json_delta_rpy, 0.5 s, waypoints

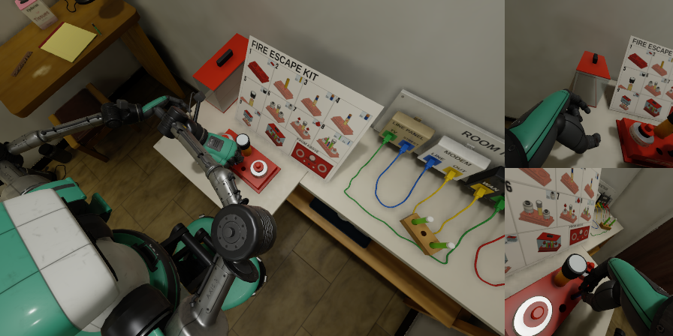R 472 46 103, 3 -3 -100, 36 -93 4, 2, tips 14 37 124, 24 53 125, 6 55 125, -10 43 57, -22 41 51. L 475 292 95, 30 -73 -61, -92 -38 -1, 28, tips 15 -17 124, 15 -76 125, 6 -43 74, -10 -40 66, -21 -39 59. Base. Camera 369 -243 754, 16 31 -94, 66 -74 -13

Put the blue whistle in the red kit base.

{"right": {"position": {"x": 0.7, "y": 3.7, "z": -1.2}, "rotation": {"roll": 0.0, "pitch": -1.0, "yaw": 0.0}, "grip": 0.00, "thumb": {"thumb_x": 0.0, "thumb_y": 7.2, "thumb_z": -2.1}, "index": {"index_x": -1.0, "index_y": -3.0, "index_z": -1.0}, "middle": {"middle_x": -0.2, "middle_y": -5.1, "middle_z": -2.3}, "ring": {"ring_x": -1.0, "ring_y": 1.0, "ring_z": -1.0}, "little": {"little_x": 0.5, "little_y": 0.2, "little_z": 0.6}}, "left": {"position": {"x": -0.1, "y": -0.1, "z": 0.4}, "thumb": {"thumb_x": 0.1, "thumb_y": -0.5, "thumb_z": 0.2}, "index": {"index_x": 0.0, "index_y": -0.6, "index_z": 0.2}, "middle": {"middle_x": 0.0, "middle_y": -0.3, "middle_z": 0.6}, "ring": {"ring_x": -0.1, "ring_y": 0.7, "ring_z": -0.3}, "little": {"little_x": 0.3, "little_y": 0.0, "little_z": 0.0}}, "base": {"forward": 0.1, "left": 0.1, "turn_left": 0.0}}
